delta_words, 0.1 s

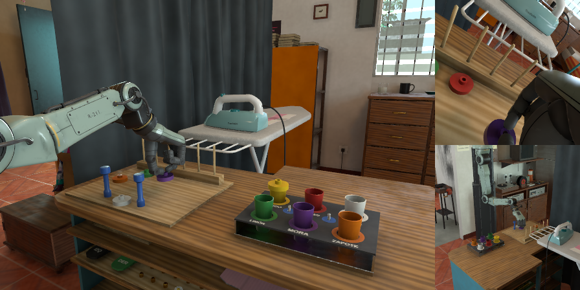R -150 281 823, 2 100 3, 67 -4 74, 1, tips 23 39 130, 25 67 131, 8 53 78, -14 50 71. Base. Camera 349, 0 23 97, 100 1 0

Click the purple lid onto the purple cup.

R right 48 up 10 near 39 cw 3 close 1t501506498i501494497m500501498r500501498 B500500500
